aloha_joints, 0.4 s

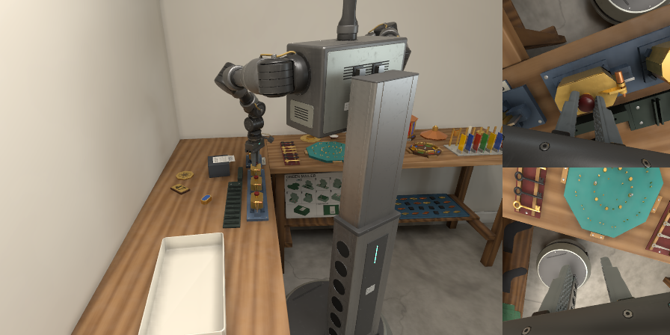R joints 105 50 -118 121 -71 0 -21, 440 -341 283, 0 0 -100, -1 -100 0, 40. L joints 85 -1 -136 74 -44 6 -163, 528 79 83, 0 0 -100, -46 89 0, 21. Torso joints 903. Base. Camera -741 802 762, 79 -43 -43, -50 -87 -4
[1.475, -0.025, -2.369, 1.287, -0.777, 0.107, -2.841, 0.19, 1.837, 0.875, -2.059, 2.104, -1.243, 0.005, -0.375, 0.36, 0.903, 0.000, 0.000, 0.000]

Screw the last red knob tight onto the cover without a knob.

[1.468, -0.016, -2.349, 1.290, -0.791, 0.087, -2.774, 0.32, 1.837, 0.875, -2.059, 2.105, -1.243, 0.004, -0.374, 0.36, 0.903, 0.000, 0.000, 0.000]
